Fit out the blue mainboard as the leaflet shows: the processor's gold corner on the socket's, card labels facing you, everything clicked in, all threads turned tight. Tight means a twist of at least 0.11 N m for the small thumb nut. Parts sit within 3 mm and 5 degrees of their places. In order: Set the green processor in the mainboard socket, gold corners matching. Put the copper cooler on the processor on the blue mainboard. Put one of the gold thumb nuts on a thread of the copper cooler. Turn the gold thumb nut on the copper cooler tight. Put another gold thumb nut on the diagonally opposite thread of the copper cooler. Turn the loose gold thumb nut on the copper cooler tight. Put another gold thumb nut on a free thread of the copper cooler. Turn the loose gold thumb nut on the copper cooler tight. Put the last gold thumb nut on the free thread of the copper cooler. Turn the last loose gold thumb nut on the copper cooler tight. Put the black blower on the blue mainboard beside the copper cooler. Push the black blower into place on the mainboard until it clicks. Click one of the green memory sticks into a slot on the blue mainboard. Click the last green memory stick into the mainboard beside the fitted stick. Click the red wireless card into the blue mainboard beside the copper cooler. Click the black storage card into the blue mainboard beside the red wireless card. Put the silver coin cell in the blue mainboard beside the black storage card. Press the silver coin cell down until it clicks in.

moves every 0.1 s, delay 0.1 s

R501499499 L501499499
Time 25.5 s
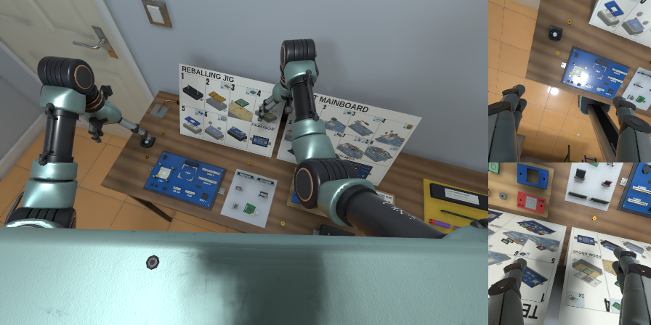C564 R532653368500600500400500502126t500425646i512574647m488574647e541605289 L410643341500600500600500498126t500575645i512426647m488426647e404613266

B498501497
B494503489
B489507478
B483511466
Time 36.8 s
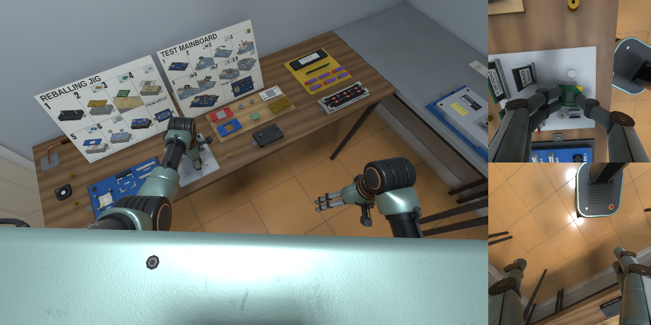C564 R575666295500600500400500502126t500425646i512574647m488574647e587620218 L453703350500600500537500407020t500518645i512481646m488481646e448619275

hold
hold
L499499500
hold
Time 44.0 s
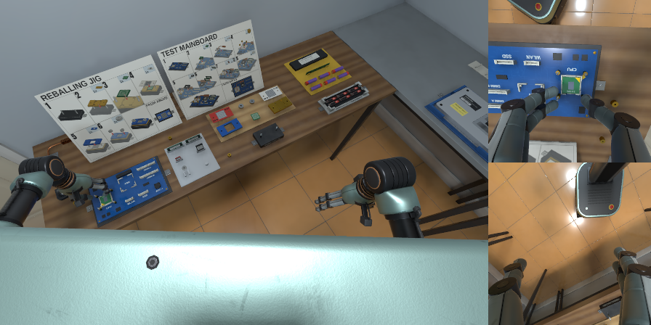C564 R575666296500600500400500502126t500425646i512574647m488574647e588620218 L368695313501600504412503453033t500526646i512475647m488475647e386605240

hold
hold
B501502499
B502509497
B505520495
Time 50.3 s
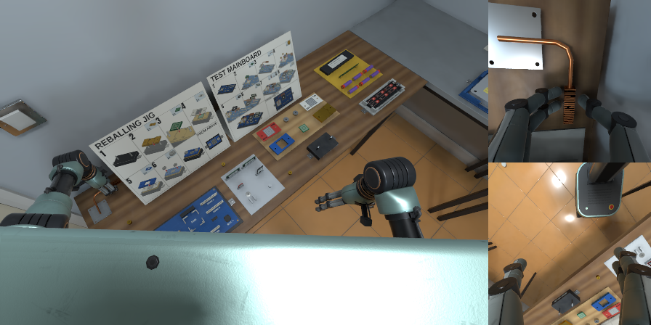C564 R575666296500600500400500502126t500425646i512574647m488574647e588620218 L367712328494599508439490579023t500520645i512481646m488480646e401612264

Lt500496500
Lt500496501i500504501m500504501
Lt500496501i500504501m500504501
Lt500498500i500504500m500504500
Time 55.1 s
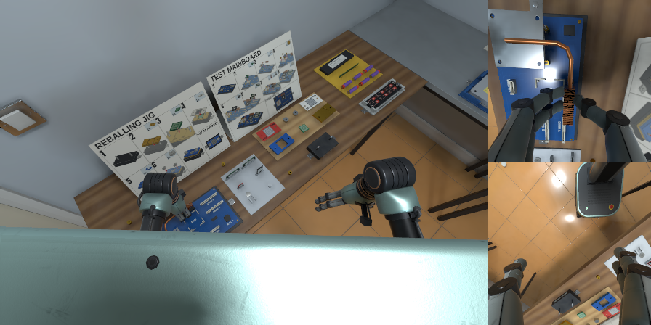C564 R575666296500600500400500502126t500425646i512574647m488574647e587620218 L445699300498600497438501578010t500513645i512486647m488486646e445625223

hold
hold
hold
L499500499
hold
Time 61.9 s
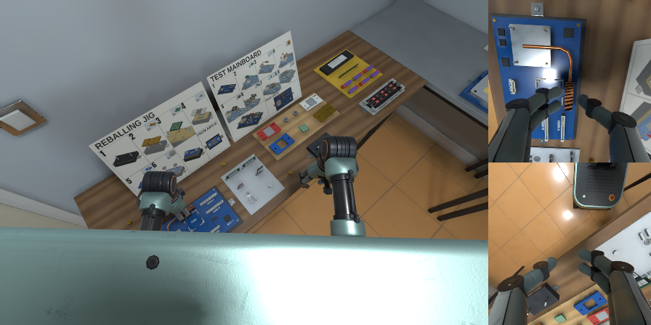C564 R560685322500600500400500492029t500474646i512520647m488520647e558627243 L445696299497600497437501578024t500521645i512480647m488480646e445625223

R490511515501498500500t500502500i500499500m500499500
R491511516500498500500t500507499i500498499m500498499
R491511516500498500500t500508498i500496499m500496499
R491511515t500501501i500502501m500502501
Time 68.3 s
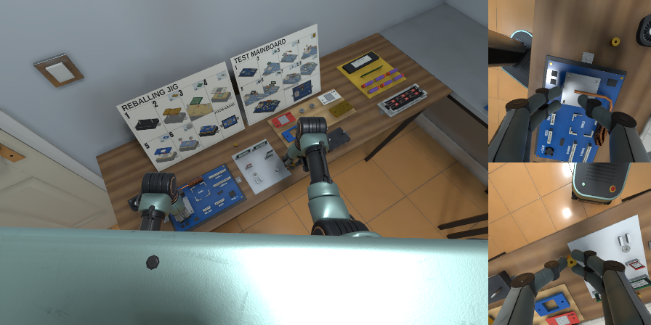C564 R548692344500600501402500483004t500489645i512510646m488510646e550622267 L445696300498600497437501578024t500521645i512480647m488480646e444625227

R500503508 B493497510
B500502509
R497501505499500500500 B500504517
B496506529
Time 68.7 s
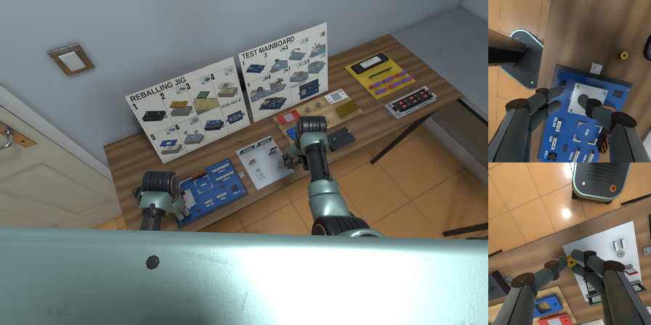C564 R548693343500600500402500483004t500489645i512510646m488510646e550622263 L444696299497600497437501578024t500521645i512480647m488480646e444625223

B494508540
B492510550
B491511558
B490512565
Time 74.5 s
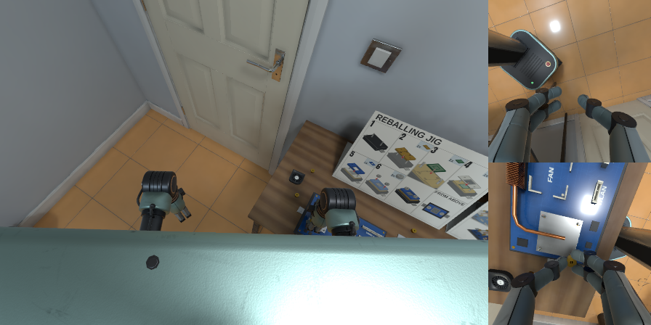C564 R560701292500600500473500404004t500489645i512510646m488510646e559624215 L445697300497600497437501578024t500521645i512480647m488480646e445625223

R499507500
R500506500500500499500
R500505499
R500504499
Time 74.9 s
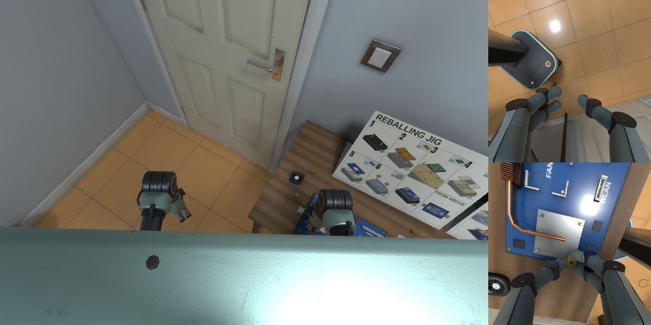C564 R560704292500600500473500404004t500489645i512510646m488510646e558624216 L445697300497600497437501578024t500521645i512480647m488480646e445625223

R500502499
R500501499
hold
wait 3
R501499499500523500500 L500499500
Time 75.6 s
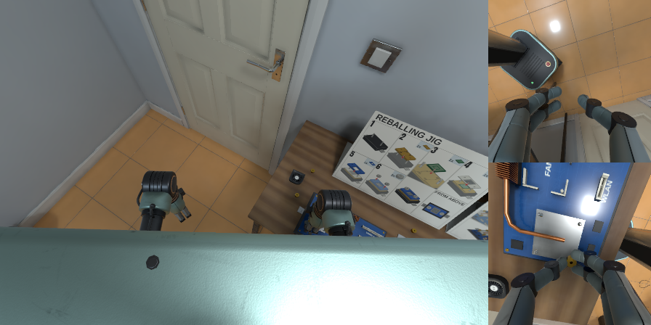C564 R560705292501600500473500404004t500488645i512510646m488509646e558624216 L445697300497600497437501578024t500521645i512480647m488480646e445625223

R501499499500547501500
R501499499500557501500
R501499498500556500500
R501499498500558500500
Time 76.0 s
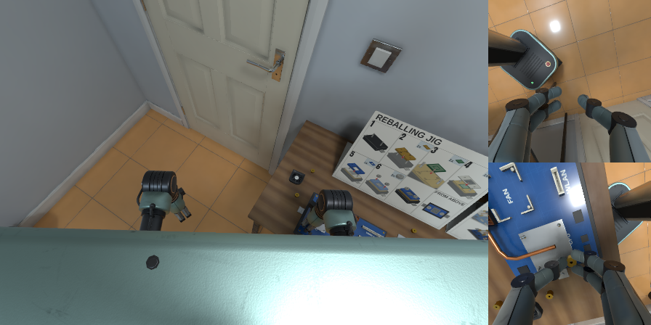C564 R561705292500600500420500440004t500488645i512510646m488509646e559624216 L445696300497600497437501578024t500521645i512480647m488480646e445625223

R500499498500558500500
R500499498500557500500
R499499498500557500500
R499499498500558500500
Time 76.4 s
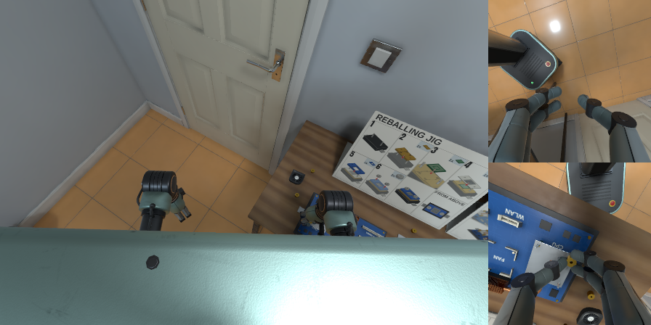C564 R561705291500600500402500520004t500488645i512510646m488509646e559624215 L445696300497600497437501578024t500521645i512480647m488480646e445625223

R499499498500558500500
R499499499500557500500
R498499499500558500500
R498499499500558500500
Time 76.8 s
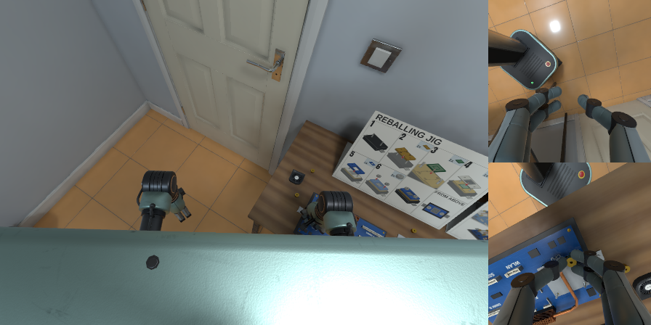C564 R561705291500600500451500587004t500488645i512510646m488509646e559624215 L445696300497600497437501578024t500521645i512480647m488480646e445625223

R498499499500557500500
R498499500501557500500
R498499500501557500500
R499499500500558500500
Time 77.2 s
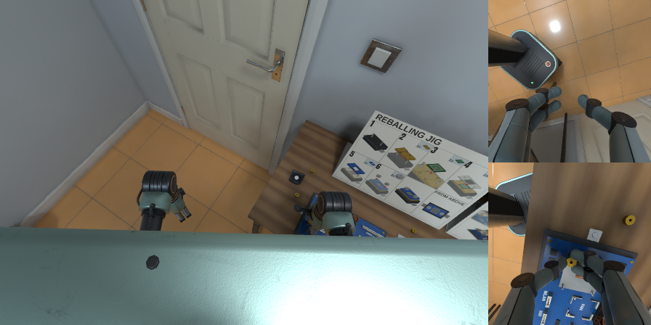C564 R560705291500600500533500594004t500488645i512510646m488509646e558624215 L445696300497600497437501578024t500521645i512480647m488480646e445625223

R499499501500557500500
R499499501500556500500
R499499501500557500500
R500499501500557500500
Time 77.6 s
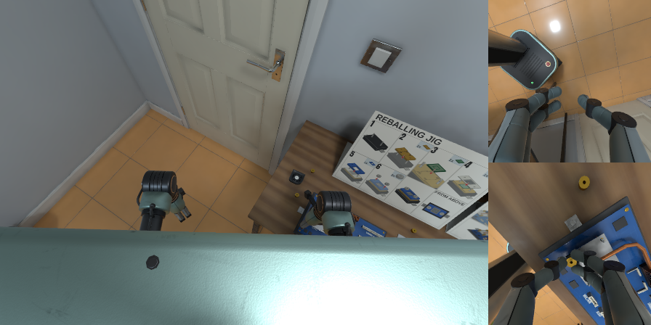C564 R560705291500600500593500538004t500488645i512510646m488509646e558624215 L445696300497600497437501578024t500521645i512480647m488480646e445625223

R500499501501558500500
R500499501501557500500
R501499501500557500500
R501499501500557500500
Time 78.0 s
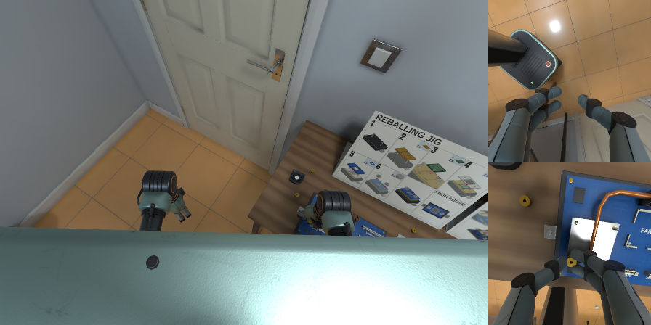C564 R560705292500600500589500455004t500488645i512510646m488509646e558624215 L445696300497600497437501578024t500521645i512480647m488480646e445625223

R501499501500558500500
R501499500500557500500t500507497i500494498m500495498
R501499500500541500500t500503499i500497499m500498499
R501499500500517500500t500499500i500501500m500501500
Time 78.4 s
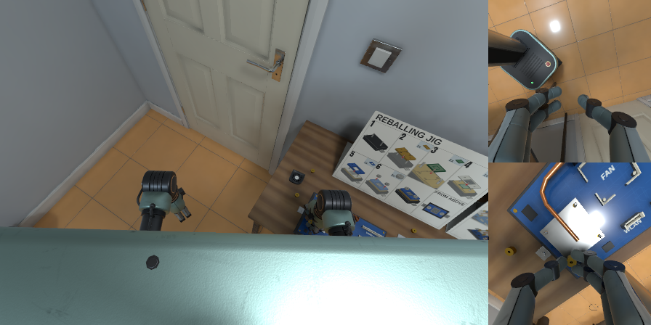C564 R560705292500600500528500404004t500488645i512510646m488509646e558624216 L445696300497600497437501578024t500521645i512480647m488480646e445625223

Rt500498500i500502500m500502500
R500500499t500497500i500503500m500502500
R500500499t500497500m500502500
Rt500498500i500502500
hold
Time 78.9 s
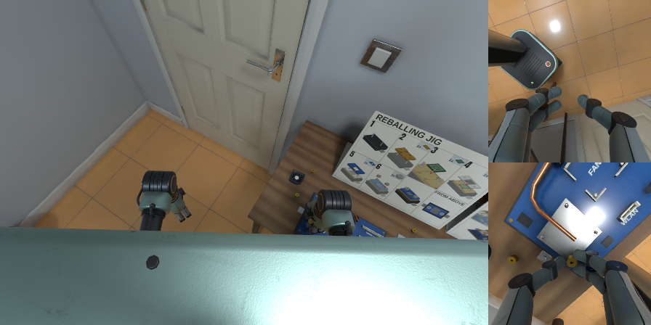C564 R560705292500600500520500402012t500484645i512514646m488513646e558624216 L445696300497600497437501578024t500521645i512480647m488480646e445625223

hold
R500498499500483500500
R499497499500460500500
R499497498500447500500i500501500m500501500
R499498498500444500500t500499500m500502500
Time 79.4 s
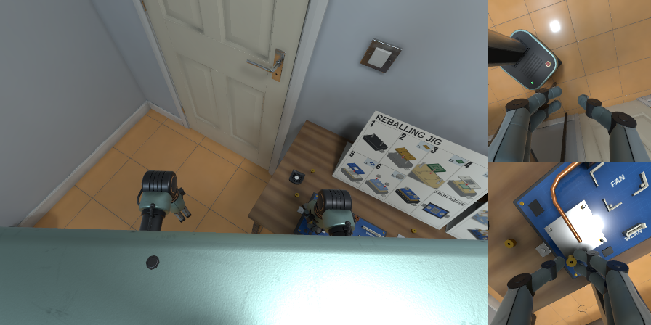C564 R560704292500600500555500416013t500484645i512514646m488514646e558624216 L445696300497600497437501578024t500521645i512480647m488480646e445625223

R499499499500442500500i500501500
R499500499500443500500i500501500
R500500498500442500500
R500499498500443500500
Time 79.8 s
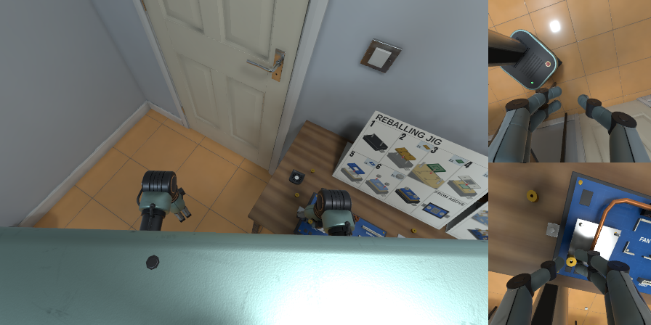C564 R560704292500600500599500487015t500483645i512515646m488515646e558624215 L445696300497600497437501578024t500521645i512480647m488480646e445625223

R500499499500443500500
R500499499500443500500
R501499498500442500500
R501499498500443500500
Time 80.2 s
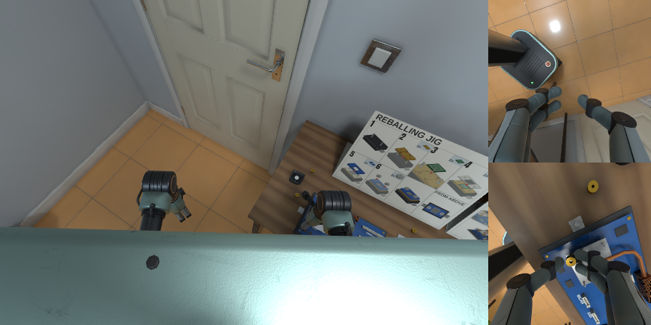C564 R560704291500600500575500566015t500483645i512516646m488515646e558624215 L445696300497600497437501578024t500521645i512480647m488480646e445625223

R501500499500443501500
R501500499500442501500
R501499500500442500500
R501499500500443500500
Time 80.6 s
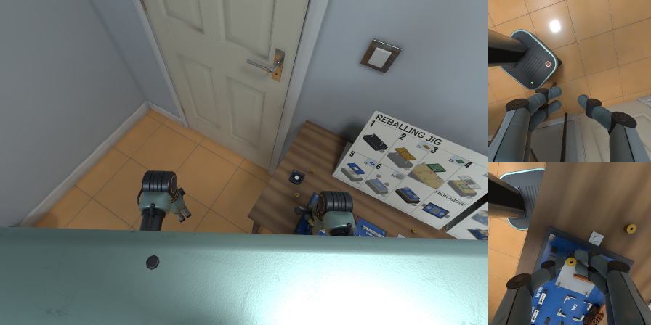C564 R560704291500600500499500600015t500483645i512516646m488515646e558624215 L445696300497600497437501578024t500521645i512480647m488480646e445625223

R501499500500443500500
R502500500500442500500
R501499500500443500500
R500499500500443500500
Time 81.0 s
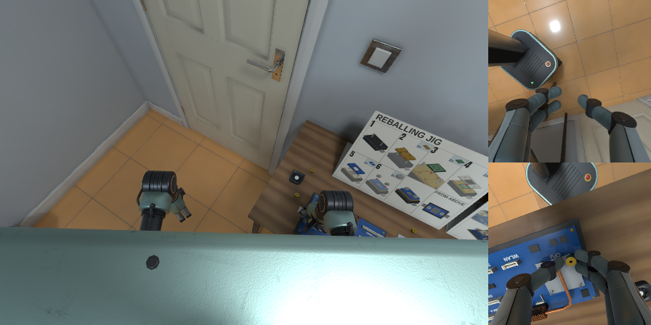C564 R561704291500600500424500565015t500483645i512516646m488515646e559624215 L445696300497600497437501578024t500521645i512480647m488480646e445625223

R500499500500443500500
R500500501500442500500
R500500501500443500500
R500500500500442500500
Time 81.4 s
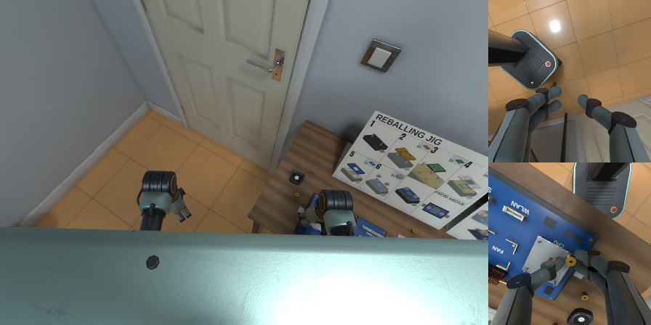C564 R561704292500600499401500486015t500483645i512516646m488515646e559624216 L445696300497600497437501578024t500521645i512480647m488480646e445625223

R500501500500443500500
R499501500500443500500
R499500500500443500500
R499500500500453500500
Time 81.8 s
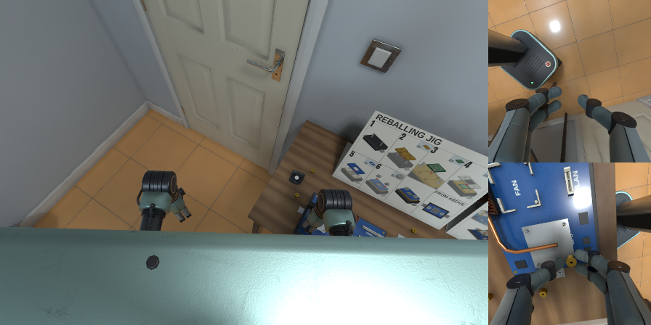C564 R561705292500600499446500416015t500483645i512516646m488515646e559624216 L445696300497600497437501578024t500521645i512480647m488480646e445625223

R499500500500476500500
hold
hold
Rt500503500i500497500m500497500
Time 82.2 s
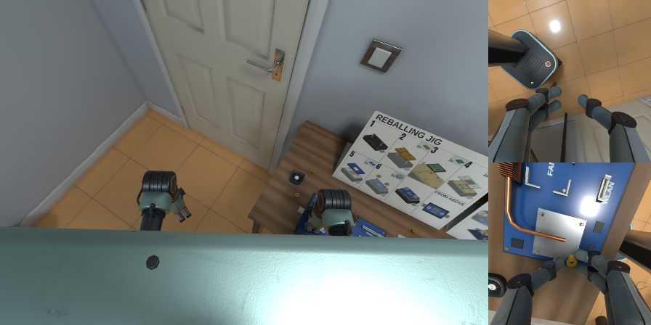C564 R560705292501600499475500403015t500483645i512516646m488515646e558624216 L445696300497600497437501578024t500521645i512480647m488480646e445625223

Rt500504500i500496500m500496500
Rt500504500i500496500m500496500
Rt500504500i500495500m500495500
Rt500504500i500501500m500495500
Rt500499500i500501500m500495500
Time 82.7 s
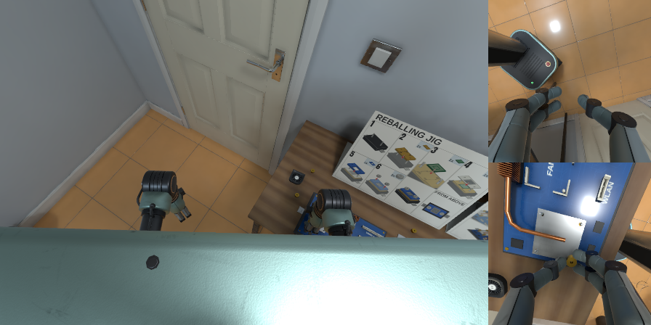C564 R560705292500600499475500403008t500487645i512512647m488511647e558624216 L445696300497600497437501578024t500521645i512480647m488480646e445625223

Rt500503499i500497499m500498499
Rt500507497i500493498m500496498
R500500499500503500500t500507497i500494498m500497498
R501500499500521500500m500496498
R501499499500543500500
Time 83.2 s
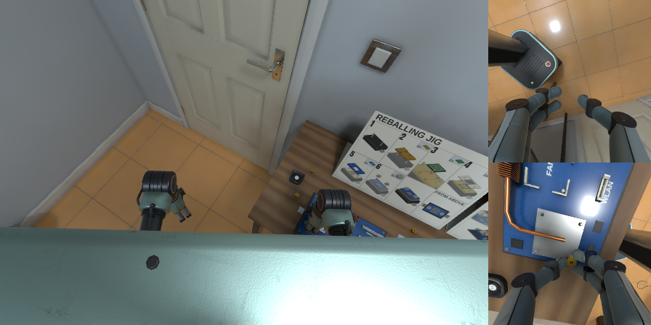C564 R560705292500600499473500404005t500488645i512511646m488510647e558624216 L445696300497600497437501578024t500521645i512480647m488480646e445625223

R501499498501555500500
R501499498501557500500t500507497i500495498m500495497
R501499498500557500500t500508496i500494498m500494497
R500499498500558500500t500509496
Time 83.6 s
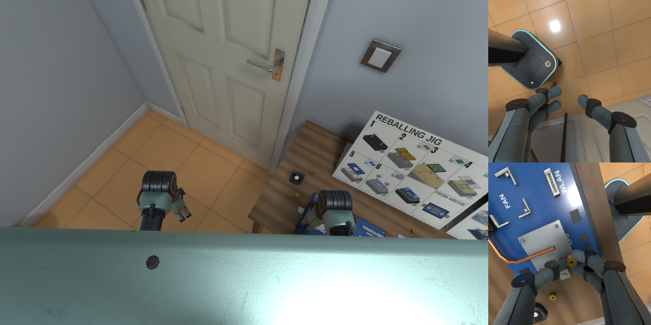C564 R561705292500600500416500445005t500488645i512511646m488510646e559624216 L445696300497600497437501578024t500521645i512480647m488480646e445625223

R500499498500558500500
R499499498500558500500
R499499498500559500500
R499499498500558500500
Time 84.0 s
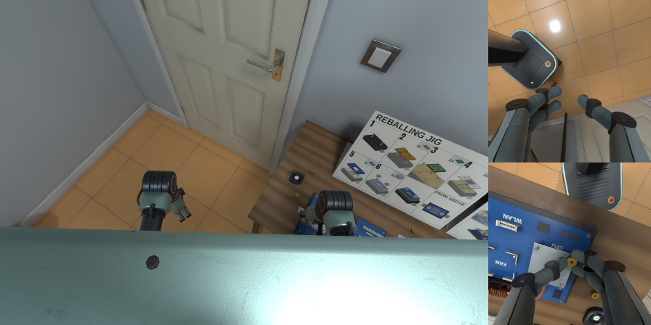C564 R561705291500600500404500527004t500489645i512511646m488510646e559624215 L445696300497600497437501578024t500521645i512480647m488480646e445625223

R498499498500557500500
R498499499501558500500
R498499499501557500500
R498499500500557500500
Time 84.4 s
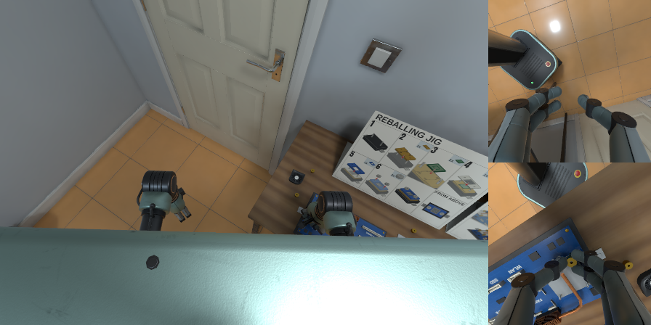C564 R560705291500600500458500591004t500489645i512511646m488510646e559624215 L445696300497600497437501578024t500521645i512480647m488480646e445625223

R498499500500557500500
R498499500500557500500
R498499501500557500500
R499499501500558500500
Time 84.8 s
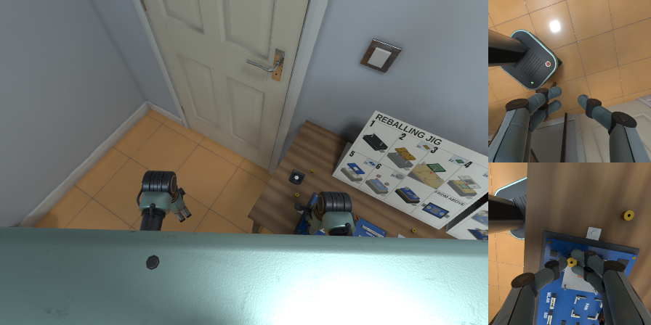C564 R560705291500600500540500592004t500489645i512511646m488510646e558624215 L445696300497600497437501578024t500521645i512480647m488480646e445625223

R499499501501557500500
R499499501501558500500
R500499501500558500500
R500499502500558500500
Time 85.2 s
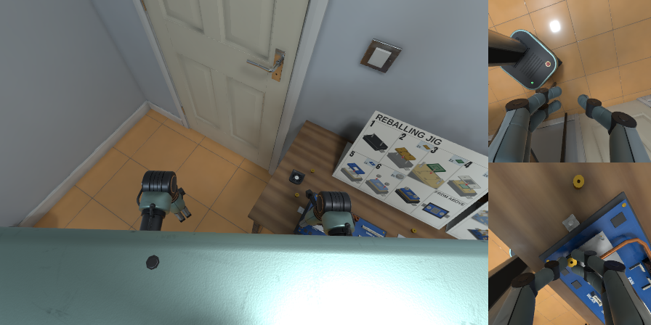C564 R560705291500600500595500530004t500489645i512511646m488510646e558624215 L445696300497600497437501578024t500521645i512480647m488480646e445625223

R500499501500558500500
R501499501500558500500
R501499501500558500500
R501499501500559500500
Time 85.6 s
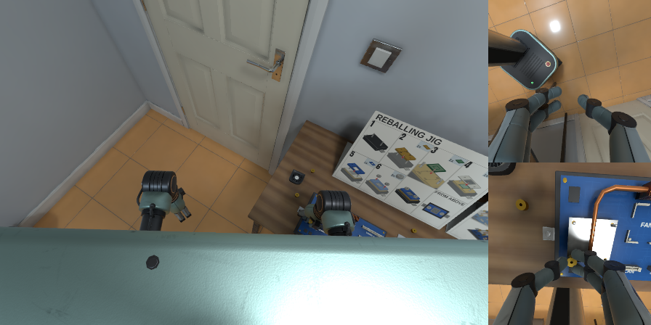C564 R560705292500600500586500448004t500489645i512511646m488510646e558624216 L445696300497600497437501578024t500521645i512480647m488480646e445625223

R501499500500557500500t500508497
R501499500500542500500t500504499i500497499m500497499
R501499499500520500500t500499500i500500499m500501500
Rt500498500i500502500m500502500
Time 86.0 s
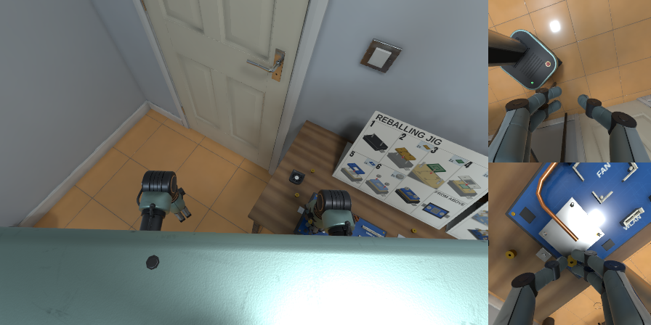C564 R560705292500600500525500403005t500489645i512511646m488510646e558624216 L445696300497600497437501578024t500521645i512480647m488480646e445625223

Rt500497500i500503500m500503500
Rt500497500i500503500
Rm500502500
Ri500502500m500502500
Rt500499500
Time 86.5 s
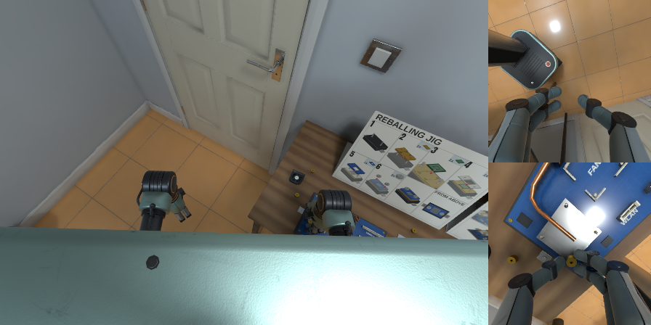C564 R560705292500600500520500402013t500485645i512515646m488514646e558624216 L445696300497600497437501578024t500521645i512480647m488480646e445625223

R500499499500485500500t500499500
R499498499500462500500t500499500m500501500
R499497499500447500500
R499498499500444500500
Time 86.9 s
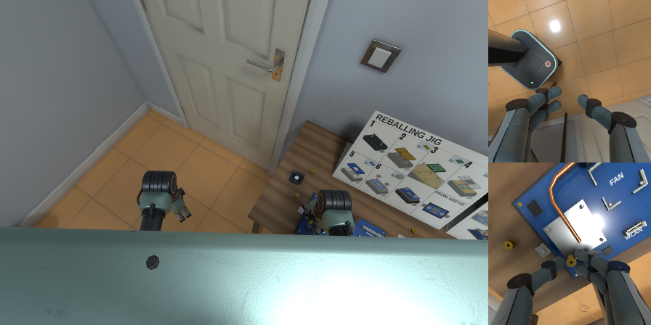C564 R560705292500600500554500416015t500484645i512516646m488515646e558624216 L445696300497600497437501578024t500521645i512480647m488480646e445625223

R499499499500443500500
R499499498500443500500
R500499498500443500500
R500499498501442500500
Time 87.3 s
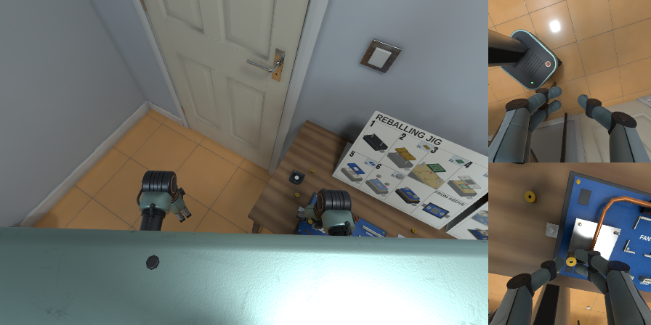C564 R560704291500600500599500484015t500483645i512516646m488515646e558624215 L445696300497600497437501578024t500521645i512480647m488480646e445625223

R500499499501442500500
R500499499500441500500
R501500499500443500500
R501500499500443500500
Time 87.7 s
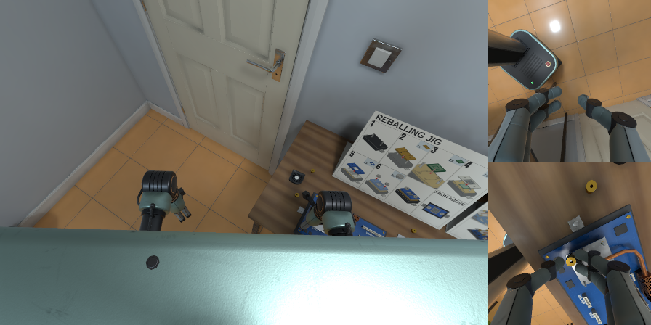C564 R560704291500600500577500564015t500483645i512516646m488515646e558624215 L445696300497600497437501578024t500521645i512480647m488480646e445625223

R501499498500442500500
R501499499500443500500
R501500499500443500500
R501500500500442500500
